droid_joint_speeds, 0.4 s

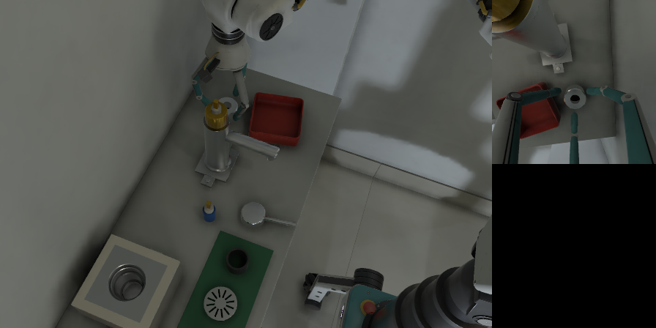R joints 100 51 -100 112 91 -84 102, 570 -225 45, 0 0 -100, 75 -66 0, 60, tips 0 -37 199, 32 18 199, -31 19 199. Torso joints 312. Base. Camera 369 355 840, 13 -49 -86, -95 -31 4

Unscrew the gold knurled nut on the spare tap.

[0.34, -0.09, 0.15, -0.06, 0.37, -0.31, 0.50, 0.71, 0.000, 0.003, 0.001, -0.005, -0.005, 0.001, 0.003, -0.005, 0.001, -0.003, 0.000, 0.000, 0.000]
